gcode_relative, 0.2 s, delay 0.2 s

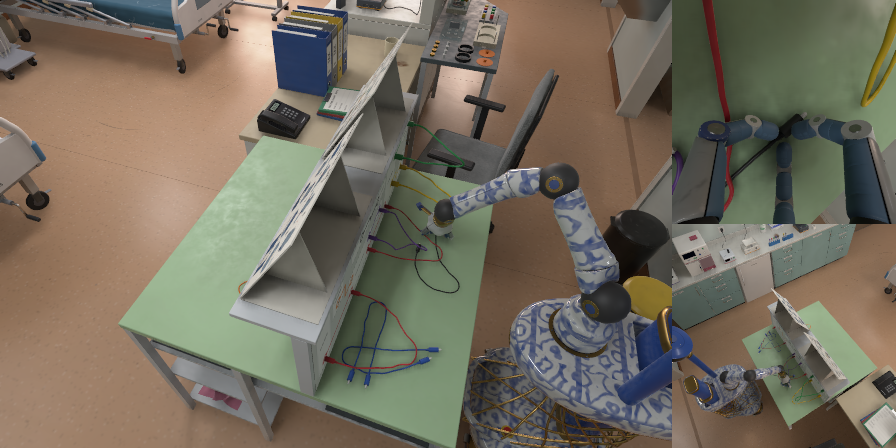R 516 -301 7, 4 -46 -89, -81 -53 23, 18, tips 0 -15 133, 15 9 132, -15 9 132. Base. Camera 537 767 1185, 22 -62 -75, -94 -33 0

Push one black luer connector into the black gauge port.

G91 G1 X0.0 Y0.0 Z0.0 A0.5 B-0.1 C0.0 S0.0
M100 (thumb) 0.0 -0.4 0.1
M100 (middle) 2.1 -1.6 0.0
